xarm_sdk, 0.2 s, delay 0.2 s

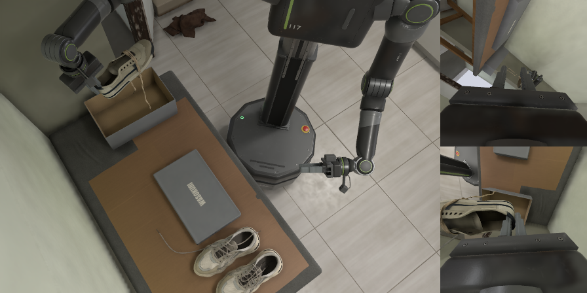R 396 -622 425, -9 14 -99, 86 -49 -15, 7. L 422 75 150, 20 -97 -12, 57 2 82, 30. Camera 902 -157 1381, -38 -6 -92, -19 98 2
right.set_servo_cartesian([396.1, -621.8, 424.9, -171.6, -4.4, 59.7])
right.set_gripper_position(55)
left.set_servo_cartesian([422.0, 74.9, 150.3, 98.1, 33.6, 16.2])
left.set_gripper_position(232)

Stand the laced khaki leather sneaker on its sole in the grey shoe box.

right.set_servo_cartesian([360.4, -677.9, 431.4, -170.4, -2.1, 66.9])
right.set_gripper_position(0)
left.set_servo_cartesian([422.1, 75.0, 150.3, 98.0, 33.6, 16.1])
